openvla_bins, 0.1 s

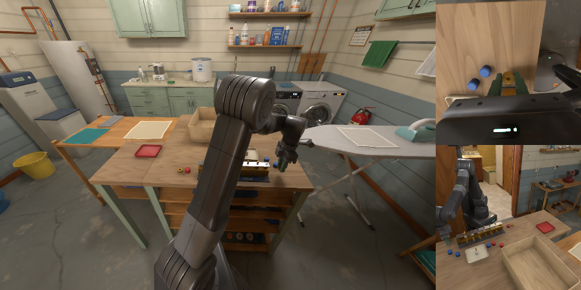R 308 108 707, 0 81 58, 1 58 -81, 27. Base. Camera 1415, 0 -81 -58

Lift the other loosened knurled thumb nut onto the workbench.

129 135 133 128 128 128 0 128 128 128
